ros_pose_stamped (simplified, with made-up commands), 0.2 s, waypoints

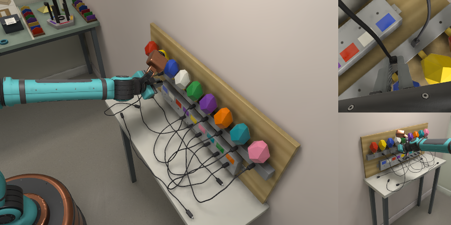R 796 247 1027, 67 58 -46, -36 80 48, 11. Camera 682 -624 1761, 13 68 -72, 98 -18 0
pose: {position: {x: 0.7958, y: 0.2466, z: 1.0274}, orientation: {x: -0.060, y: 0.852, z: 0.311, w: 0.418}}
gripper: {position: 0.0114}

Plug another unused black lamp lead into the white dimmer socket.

pose: {position: {x: 0.8067, y: 0.2352, z: 0.9638}, orientation: {x: -0.041, y: 0.851, z: 0.311, w: 0.421}}
gripper: {position: 0.0004}
